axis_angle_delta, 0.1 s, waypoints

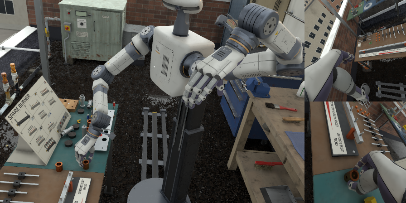R 525 42 883, 0 0 -100, 94 34 0, 16, tips 15 24 124, 15 67 125, 6 44 73, -10 40 65, -21 39 59. L 348 534 1495, 0 0 -100, -100 0 0, 96, tips 15 12 123, 21 -106 124, 4 -106 125, -13 -107 122, -28 -104 102. Base. Camera 799 984 1832, -47 -72 -52, -87 49 10

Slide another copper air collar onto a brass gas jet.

right position: 0.0 0.0 0.2; gripper: 0.1; thumb: 0.1 1.2 -0.3; index: 0.2 -1.1 -0.3; middle: -0.1 0.0 -0.2; ring: 0.0 0.0 -0.2; little: 0.0 0.0 -0.2
base: 0.0 0.0 0.0
